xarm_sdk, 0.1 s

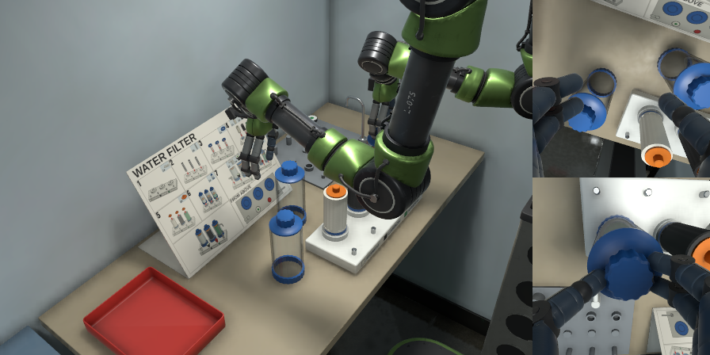R 355 -173 1024, -6 8 -100, -12 99 9, 33, tips 0 -20 145, 12 31 147, -12 30 147. L 487 157 1061, 3 9 -100, 22 -97 -8, 66, tips 0 42 146, 12 -41 147, -12 -41 147. Base. Camera -190 897 1774, 53 -59 -60, -77 -63 -6
right.set_servo_cartesian([355.2, -173.1, 1023.8, 174.9, -2.6, -172.9])
right.set_gripper_position(223)
right.move_thumb(0.0, -19.7, 144.6)
right.move_index(11.5, 30.5, 146.7)
right.move_middle(-11.5, 30.3, 146.7)
left.set_servo_cartesian([487.2, 156.7, 1060.6, -175.3, -2.8, 12.5])
left.set_gripper_position(443)
left.move_thumb(0.0, 42.0, 145.7)
left.move_index(11.5, -40.8, 146.6)
left.move_middle(-11.5, -40.9, 146.8)
base.move(0.0, 0.0, 0.0)

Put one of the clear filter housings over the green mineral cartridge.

right.set_servo_cartesian([355.3, -172.9, 1029.2, 174.7, -1.6, -172.9])
right.set_gripper_position(257)
right.move_thumb(0.0, -22.7, 144.6)
right.move_index(11.5, 33.5, 146.7)
right.move_middle(-11.5, 33.3, 146.7)
left.set_servo_cartesian([494.4, 100.5, 1040.8, -175.2, -2.7, 24.5])
left.move_thumb(0.0, 41.9, 145.7)
left.move_index(11.5, -42.0, 146.6)
left.move_middle(-11.5, -40.6, 146.8)
base.move(0.1, -0.1, 0.0)
